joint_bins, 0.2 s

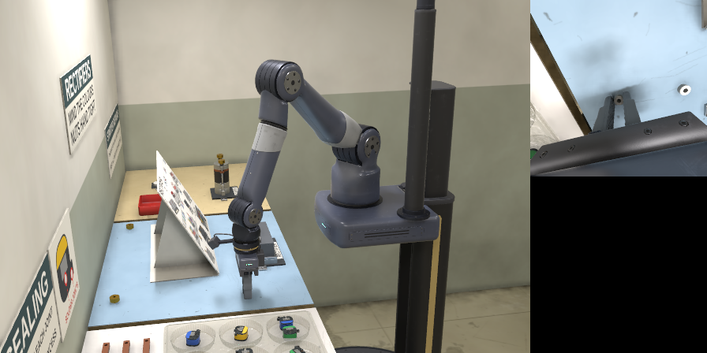R joints -32 58 95 -1 25 33, 417 222 13, 1 0 -100, 0 -100 0, 17. Torso joints 581. Base. Camera 560 1570 771, -14 -94 -31, -99 15 -2

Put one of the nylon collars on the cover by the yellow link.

128 128 128 128 128 128 1 128 128 128 128
